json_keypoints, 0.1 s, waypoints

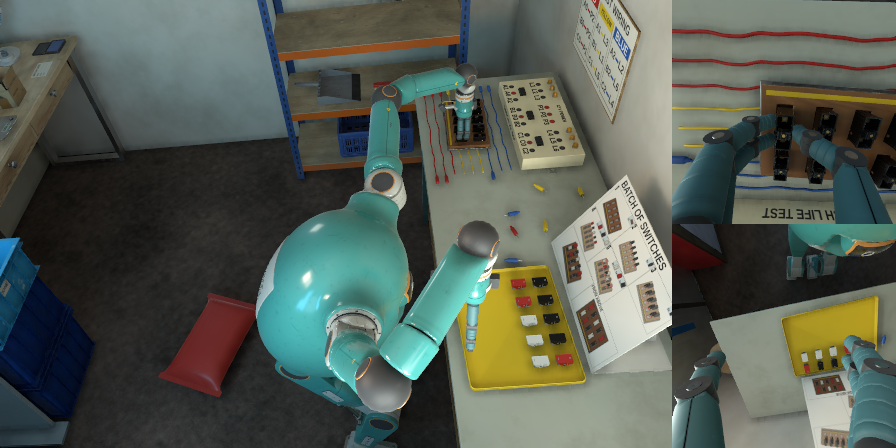R 320 -190 1153, 0 0 -100, 0 100 0, 126, tips 0 -75 146, 12 74 147, -12 74 147. L 292 731 872, -1 -2 -100, -13 99 -2, 13, tips 0 15 145, 12 -15 146, -12 -16 146. Base. Camera 272 -866 2188, -20 64 -74, 98 16 -12
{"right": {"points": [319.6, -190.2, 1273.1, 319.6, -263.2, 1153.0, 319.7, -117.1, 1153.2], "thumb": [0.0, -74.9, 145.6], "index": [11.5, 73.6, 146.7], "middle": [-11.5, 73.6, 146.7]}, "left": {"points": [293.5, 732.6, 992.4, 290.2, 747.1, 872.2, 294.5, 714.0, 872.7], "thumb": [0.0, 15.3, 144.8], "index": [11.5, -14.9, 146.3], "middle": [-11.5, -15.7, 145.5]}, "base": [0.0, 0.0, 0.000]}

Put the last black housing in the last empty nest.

{"right": {"points": [319.5, -190.2, 1273.2, 319.5, -263.1, 1153.1, 319.5, -117.0, 1153.2]}, "left": {"points": [292.8, 732.6, 986.8, 290.9, 740.4, 866.7, 293.4, 720.4, 867.0], "thumb": [0.0, -2.1, 136.9], "index": [11.5, -0.3, 140.5], "middle": [-11.5, -2.2, 140.6]}, "base": [0.2, 0.1, 0.000]}
